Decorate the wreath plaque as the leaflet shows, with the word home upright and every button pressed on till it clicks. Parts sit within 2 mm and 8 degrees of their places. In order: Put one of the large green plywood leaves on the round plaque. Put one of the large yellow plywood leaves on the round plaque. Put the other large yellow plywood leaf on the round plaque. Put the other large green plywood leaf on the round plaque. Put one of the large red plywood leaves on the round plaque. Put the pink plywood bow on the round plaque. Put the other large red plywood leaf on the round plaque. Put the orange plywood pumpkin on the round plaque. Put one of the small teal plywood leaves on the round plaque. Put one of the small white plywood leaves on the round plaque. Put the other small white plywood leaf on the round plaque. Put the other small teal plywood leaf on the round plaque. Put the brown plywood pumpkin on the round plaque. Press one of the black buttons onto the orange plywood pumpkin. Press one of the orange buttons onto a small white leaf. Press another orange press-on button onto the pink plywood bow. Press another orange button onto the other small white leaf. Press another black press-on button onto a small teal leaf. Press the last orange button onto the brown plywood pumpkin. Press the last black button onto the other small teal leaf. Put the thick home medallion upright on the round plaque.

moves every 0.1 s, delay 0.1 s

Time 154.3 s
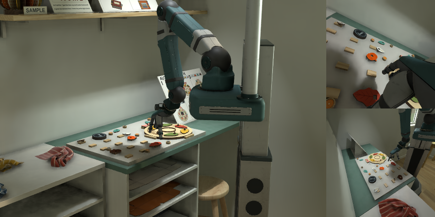C514 R487649736485598492455500589072t516487623i516605624m506543574e501511728

Rt500513501i500486501
Ri500490500
Ri500497500
Rt500503498i500497500
Rt499508499i500497499
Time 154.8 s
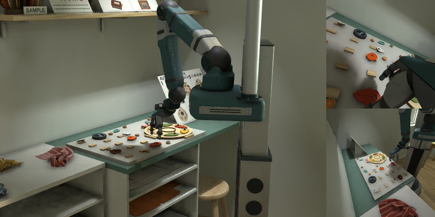C514 R487649736485599492455500589044t515504626i515584626m506543574e501511728

Rt500501500i501498500
Rt500509500i501488499m500500499
Rt500502500i500497500m500500501
Rt501513499i501489499m500500499
Rt500501500i499506500m500500501
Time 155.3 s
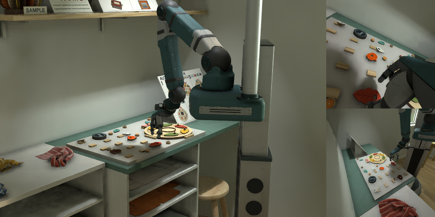C514 R487649736485599492455500589032t515512625i516575625m506543573e501511728

hold
hold
hold
hold
R500510500
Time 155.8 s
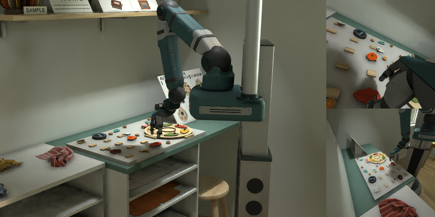C514 R487649736485599492455500589033t515513625i515581625m506543574e501511728

R500520501
R500525501
R499523501
R500517500
R500509500
